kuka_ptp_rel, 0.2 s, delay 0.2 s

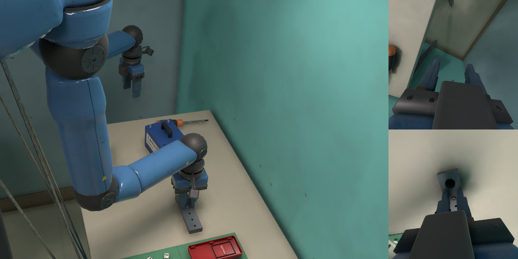R joints -8 -2 89 0 -87 -62, 415 -171 29, 0 0 -100, 94 -35 0, 18. L joints 17 23 64 0 -87 163, 551 361 75, 0 1 -100, 0 100 1, 55. Torso joints 808. Base. Camera -215 -873 1076, 52 58 -63, 79 -61 9

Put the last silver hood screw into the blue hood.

R: PTP_REL {A1 -0.06, A2 -0.20, A3 1.13, A4 -0.01, A5 -0.92, A6 0.06}
R: GRIP(0.0)
